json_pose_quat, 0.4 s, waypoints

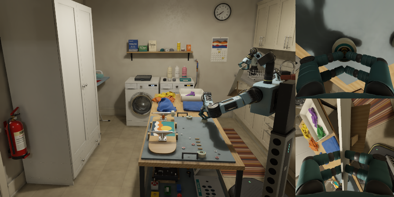R 483 -418 410, 42 13 -90, -86 -27 -44, 0, tips 19 -7 107, 19 5 107, -19 6 107, -19 -7 108. L 449 224 31, 0 0 -100, 99 12 0, 3, tips 19 9 109, 19 -10 109, -19 -8 108, -19 7 108. Base. Camera -633 1809 738, 74 -62 -26, -65 -76 -1
{"right": {"position": [0.483, -0.418, 0.410], "rotation": [0.180, -0.785, 0.578, -0.133], "gripper": 0.000, "thumb": [0.019, -0.007, 0.107], "index": [0.019, 0.005, 0.107], "middle": [-0.019, 0.006, 0.107], "ring": [-0.019, -0.007, 0.108]}, "left": {"position": [0.449, 0.224, 0.031], "rotation": [0.002, 0.664, 0.748, 0.001], "gripper": 0.003, "thumb": [0.019, 0.009, 0.109], "index": [0.019, -0.010, 0.109], "middle": [-0.019, -0.008, 0.108], "ring": [-0.019, 0.007, 0.108]}, "base": [0.000, 0.000, 0.000]}

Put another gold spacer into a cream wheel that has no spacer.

{"right": {"position": [0.483, -0.418, 0.411], "rotation": [0.180, -0.785, 0.577, -0.133], "thumb": [0.019, 0.002, 0.099], "index": [0.019, -0.007, 0.097], "middle": [-0.019, -0.008, 0.096], "ring": [-0.019, 0.009, 0.089]}, "left": {"position": [0.449, 0.224, 0.030], "rotation": [0.003, 0.664, 0.748, 0.000], "gripper": 0.033, "thumb": [0.019, 0.026, 0.109], "index": [0.019, -0.027, 0.109], "middle": [-0.019, -0.020, 0.109], "ring": [-0.019, 0.020, 0.109]}}
